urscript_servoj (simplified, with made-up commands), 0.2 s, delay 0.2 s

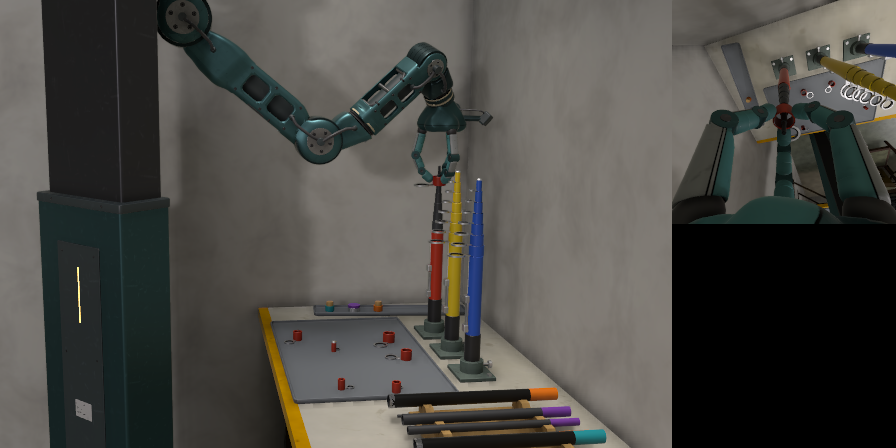R joints 45 43 90 28 -101 147, 487 -330 344, 0 0 -100, -100 -3 0, 24, tips 0 -20 152, 17 10 152, -18 11 153. Torso joints 734. Base. Camera -1062 -1232 548, 79 59 -17, 61 -80 1
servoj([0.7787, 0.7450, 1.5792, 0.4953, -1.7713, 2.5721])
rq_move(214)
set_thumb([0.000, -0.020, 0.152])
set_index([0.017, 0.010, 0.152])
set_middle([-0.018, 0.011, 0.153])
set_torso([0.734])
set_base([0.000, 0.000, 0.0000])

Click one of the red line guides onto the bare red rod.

servoj([0.8137, 0.6672, 1.4828, 0.5616, -1.6314, 2.5055])
rq_move(240)
set_thumb([0.000, -0.018, 0.151])
set_index([0.014, 0.009, 0.151])
set_middle([-0.016, 0.009, 0.152])
set_base([0.000, 0.000, 0.0003])
